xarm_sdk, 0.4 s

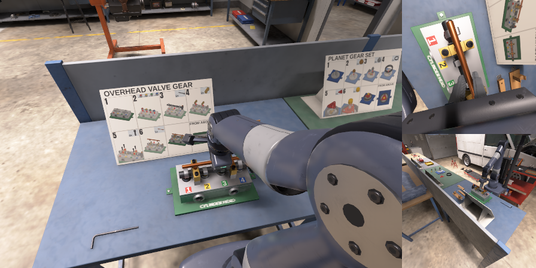R 383 20 147, 28 0 -96, 96 0 28, 18. Base. Head -11 46. Camera 19 138 666, 68 -14 -72, -20 -98 0
arm.set_servo_cartesian([383.3, 19.5, 147.3, 163.6, -0.2, 89.9])
arm.set_gripper_position(139)
base.move(0.0, 0.0, 0.0)
head.move(-11.4, 45.9)

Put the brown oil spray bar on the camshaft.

arm.set_servo_cartesian([375.5, 19.4, 173.0, 163.6, -0.2, 89.9])
base.move(0.0, -0.1, 0.0)
